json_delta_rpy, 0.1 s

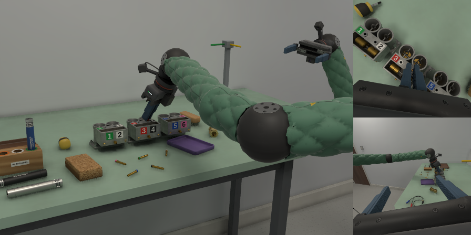R 496 -425 262, 50 86 -7, 86 -49 15, 110. L 973 -132 88, 46 -19 -86, -38 -93 0, 6. Camera 628 1153 497, 18 -94 -30, -98 -20 2

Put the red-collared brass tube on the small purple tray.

{"left": {"position": {"x": 0.0, "y": 0.1, "z": 4.0}, "grip": 0.00}}
